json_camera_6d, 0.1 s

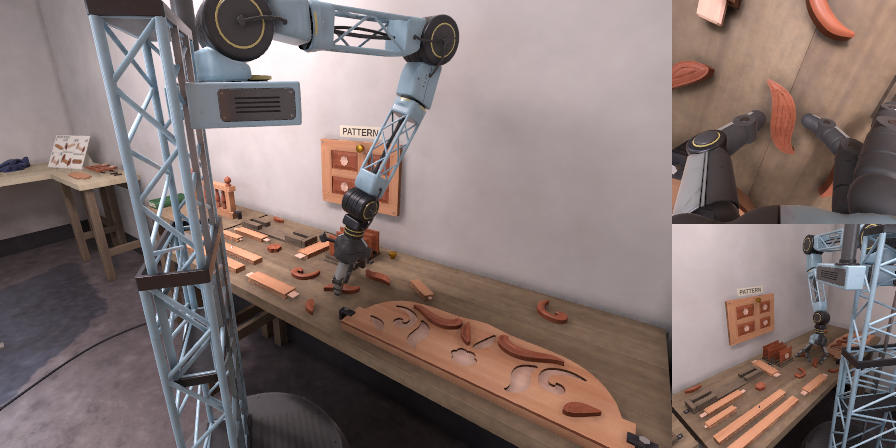R 20 189 1139, -18 88 43, 35 -36 87, 48, tips 0 -37 176, 30 122 159, 0 35 179, -30 124 157. Camera 584, -2 -94 -35
{"arm": {"position": [0.020, 0.189, 1.139], "rotation": [-0.921, -0.306, 0.242, 0.346, -0.356, 0.868], "gripper": 0.048, "thumb": [0.000, -0.037, 0.176], "index": [0.030, 0.122, 0.159], "middle": [0.000, 0.035, 0.179], "ring": [-0.030, 0.124, 0.157]}}

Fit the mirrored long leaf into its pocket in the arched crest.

{"arm": {"position": [0.020, 0.191, 1.140], "rotation": [-0.921, -0.305, 0.242, 0.346, -0.357, 0.868], "gripper": 0.048, "thumb": [0.000, -0.037, 0.176], "index": [0.030, 0.126, 0.156], "middle": [0.000, 0.035, 0.178], "ring": [-0.030, 0.124, 0.158]}}
